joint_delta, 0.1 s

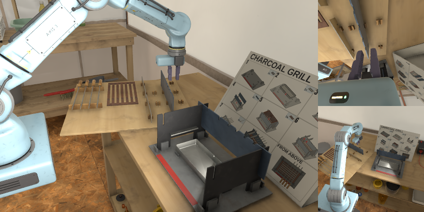R joints -12 47 -11 72 -12 72 85, 680 73 141, 0 0 -100, 97 -25 0, 18. Torso joints 424. Base. Camera 209 -739 510, 39 79 -47, 90 -44 1

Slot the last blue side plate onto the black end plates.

R458519495473509507552500 B500500500
